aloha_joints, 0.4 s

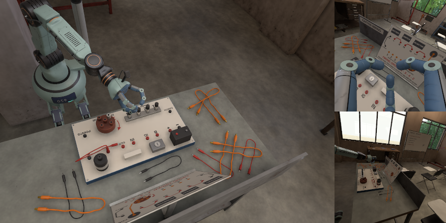R joints -26 7 92 94 2 4, 623 306 330, 82 46 -34, 41 -89 -23, 29, tips 0 -22 133, 19 11 132, -19 11 133. Torso joints 128. Base. Camera 1153 115 1047, -52 32 -79, 40 91 10
[-0.454, 0.129, 1.603, 1.632, 0.032, 0.072, 0.20, 0.000, -0.022, 0.133, 0.019, 0.011, 0.132, -0.019, 0.011, 0.133, 0.128, 0.000, 0.000, 0.000]

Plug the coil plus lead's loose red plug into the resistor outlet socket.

[-0.371, 0.200, 1.469, 1.224, 0.539, -0.550, 0.20, 0.000, -0.022, 0.133, 0.020, 0.011, 0.132, -0.020, 0.011, 0.133, 0.128, 0.000, 0.000, 0.000]
